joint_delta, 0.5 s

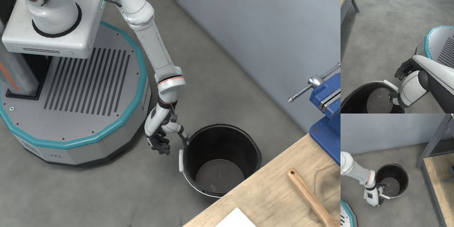R joints 24 54 110 135 -28 25, 492 -285 341, 49 -17 -85, -86 -26 -44, 57, tips 21 27 177, 30 106 178, 6 106 178, -18 107 173, -39 110 155. Torso joints 235. Camera 702 -954 1862, -14 46 -88, 98 16 -8

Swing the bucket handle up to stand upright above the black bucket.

R490618405485516516499t500500500i500500500m500500500r500500500l500500500
